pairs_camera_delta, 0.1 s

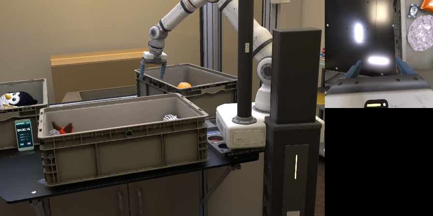R -53 -159 1915, -16 90 39, 91 -3 42, 98. Base. Camera 626, -5 -96 -28

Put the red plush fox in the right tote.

position x=-38 y=+14 z=-42 rotation rx=-0.3 ry=-0.4 rz=+1.5 | base forward=+0 left=+0 turn_left=+0.0
